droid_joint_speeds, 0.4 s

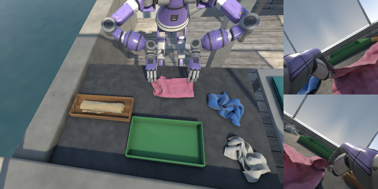R joints 99 53 -107 125 -16 -70 108, 540 -139 873, 56 7 -83, 83 0 56, 0, tips 16 45 122, 22 56 125, 4 54 124, -12 51 122. L joints 101 44 -109 123 -14 -75 111, 539 82 872, 56 -13 -82, -83 0 -56, 0, tips 13 -42 125, 22 -49 125, 4 -50 125, -13 -47 122. Torso joints 397. Base. Camera 1119 -97 1647, -52 -13 -85, -7 99 -11

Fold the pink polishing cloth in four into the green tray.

[-0.08, 0.00, -0.02, 0.02, -0.16, -0.06, 0.04, 1.00, 0.000, 0.000, 0.000, 0.000, 0.000, 0.000, 0.000, 0.000, 0.000, 0.000, 0.000, 0.000, -0.07, 0.01, -0.02, 0.02, -0.15, -0.05, 0.04, 1.00, 0.000, 0.000, 0.000, 0.000, 0.000, 0.000, 0.000, 0.000, 0.000, 0.000, 0.000, 0.000, 0.000, 0.000, 0.000, 0.000]
